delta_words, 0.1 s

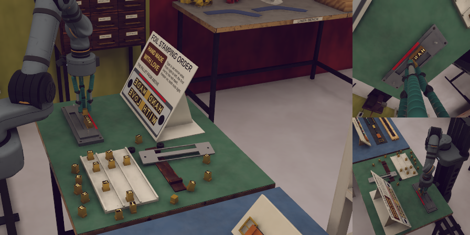R -318 787 1560, 0 100 -2, 34 -2 -94, 21. Base. Camera 853, 1 47 88, 100 -2 0

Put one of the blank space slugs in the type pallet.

R left 4 down 4 away 16 ccw 3 close 5 B500500500
